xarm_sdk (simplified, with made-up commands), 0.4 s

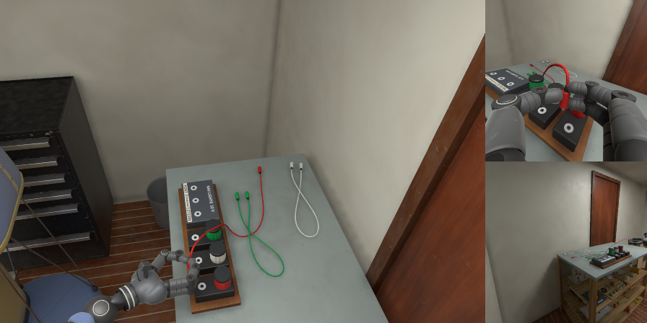R 711 -368 169, 88 44 -17, 46 -88 9, 6, tips 0 -17 158, 15 11 159, -15 13 160. Base. Camera 690 -935 1056, 20 71 -67, 97 -24 3
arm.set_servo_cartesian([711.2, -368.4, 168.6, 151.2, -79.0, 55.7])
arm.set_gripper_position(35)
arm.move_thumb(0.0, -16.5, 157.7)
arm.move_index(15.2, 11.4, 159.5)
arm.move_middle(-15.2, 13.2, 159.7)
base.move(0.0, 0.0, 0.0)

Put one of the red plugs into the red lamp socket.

arm.set_servo_cartesian([727.0, -385.8, 121.3, 99.9, -84.2, 96.4])
arm.set_gripper_position(0)
arm.move_thumb(0.0, -1.9, 148.5)
arm.move_index(15.2, 0.5, 152.8)
arm.move_middle(-15.2, 0.0, 152.8)
base.move(-0.2, 0.0, 0.0)
